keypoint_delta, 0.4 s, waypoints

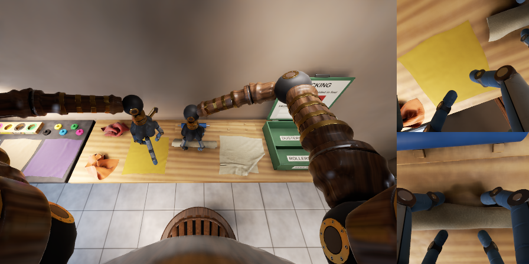R -30 843 483, 0 100 0, 66 0 -75, 94, tips 0 -57 179, 56 0 179, 0 57 179, -57 0 179. L -263 734 432, 0 100 0, 94 0 34, 40, tips 0 30 179, 146 0 157, 0 -29 179, -146 0 157. Base. Head 0 56. Camera 872, 0 83 55, 100 0 0

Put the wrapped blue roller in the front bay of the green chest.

R500504500503499496497500504t500502500i496500500m500497500r504500499 L500500500505500501496500499t500500500i500500500m500501500r500500501 B500500500
